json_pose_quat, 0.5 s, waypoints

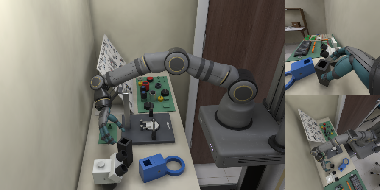R 533 87 953, -60 38 -71, 53 85 0, 58, tips 12 4 105, 20 74 106, 6 74 106. Base. Camera 468 766 1597, -4 -82 -57, -100 6 -2
{"arm": {"position": [0.533, 0.087, 0.953], "rotation": [0.368, -0.256, -0.888, -0.107], "gripper": 0.058, "thumb": [0.012, 0.004, 0.105], "index": [0.020, 0.074, 0.106], "middle": [0.006, 0.074, 0.106]}, "base": [0.000, 0.000, 0.000]}

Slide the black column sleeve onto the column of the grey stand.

{"arm": {"position": [0.522, 0.096, 0.939], "gripper": 0.056, "middle": [0.006, 0.071, 0.106]}}
